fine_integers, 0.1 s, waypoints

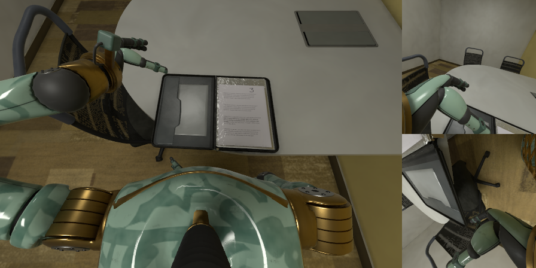R 216 102 61, 73 57 38, 29 23 -93, 61, tips 13 -11 103, 13 89 104, 5 36 62. L 400 110 333, 45 -70 -56, -83 -56 4, 81, tips 13 10 103, 18 -89 104, 3 -89 105. Camera 109 2 595, 36 0 -93, 0 -100 0
21551,10158,6053,-10978,5380,-7938,6060,1272,-1061,10321,1318,8883,10392,521,3635,6219,39966,11049,33349,21526,-11082,11144,8060,1268,1026,10333,1784,-8897,10428,344,-8946,10526

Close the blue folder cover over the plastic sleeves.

21550,10254,5082,-10980,5379,-7929,6068,1258,-1031,10331,1385,8896,10429,534,3705,6193,40006,11066,32356,21534,-11093,11148,8060,1268,1026,10333,1784,-8897,10428,344,-8946,10526
